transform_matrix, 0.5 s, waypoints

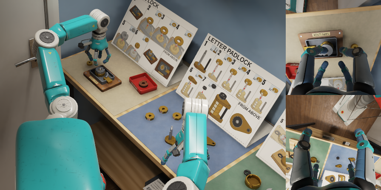R 418 -21 1090, 0 0 -100, 0 100 0, 126, tips 0 -73 123, 72 0 123, 0 72 123, -72 0 123. L 247 748 936, -1 1 -100, -92 38 1, 44, tips 0 29 123, 28 0 122, 0 -29 123, -28 0 122. Base. Camera -7 -976 2215, 20 74 -65, 98 -21 7
right matrix: -1.000 0.000 -0.001 0.418 0.000 1.000 0.000 -0.021 0.001 0.000 -1.000 1.090; gripper: 0.126; thumb: 0.000 -0.073 0.123; index: 0.072 0.000 0.123; middle: 0.000 0.072 0.123; ring: -0.072 0.000 0.123
left matrix: -0.382 -0.924 -0.010 0.247 -0.924 0.382 0.007 0.748 -0.002 0.012 -1.000 0.936; gripper: 0.044; thumb: 0.000 0.029 0.123; index: 0.028 0.000 0.122; middle: 0.000 -0.029 0.123; ring: -0.028 0.000 0.122
base: 0.000 0.000 0.000

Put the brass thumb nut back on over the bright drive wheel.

left matrix: -0.133 -0.991 -0.012 0.219 -0.991 0.133 -0.002 0.825 0.004 0.011 -1.000 0.911; gripper: 0.043; thumb: 0.000 0.028 0.123; index: 0.029 0.000 0.123; middle: 0.000 -0.029 0.124; ring: -0.029 0.000 0.123
base: 0.000 0.000 0.001
